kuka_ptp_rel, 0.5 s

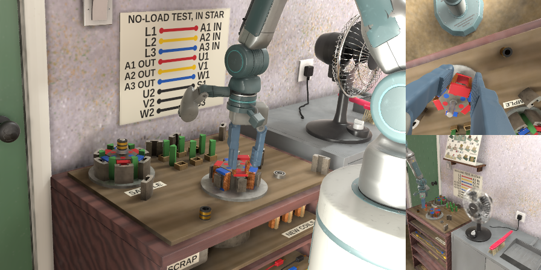R joints 8 29 131 2 19 33, 430 -57 122, 2 1 -100, 69 73 2, 37. Torso joints 304. Camera -204 929 604, 56 -75 -34, -79 -61 6

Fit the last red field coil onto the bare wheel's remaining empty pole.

PTP_REL {A1 0.58, A2 5.62, A3 1.42, A4 0.60, A5 -6.97, A6 -4.55}
GRIP(27.5)
